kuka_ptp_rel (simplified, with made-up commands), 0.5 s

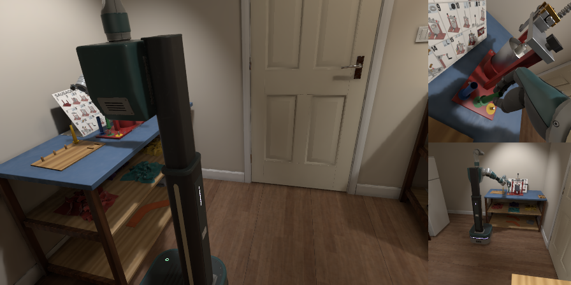R joints 44 40 -27 70 10 -102 88, 591 -467 913, 0 0 -100, 1 -100 0, 7, tips 15 34 124, 24 55 126, 6 57 125, -10 42 56, -22 42 51. Torso joints 743. Base. Camera -455 698 1349, 29 -86 -43, -96 -29 -7

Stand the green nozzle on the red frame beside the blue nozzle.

PTP_REL {A1 -0.52, A2 -0.47, A3 -0.37, A4 -0.32, A5 -0.93, A6 0.87, A7 1.03}
GRIP(0.0)
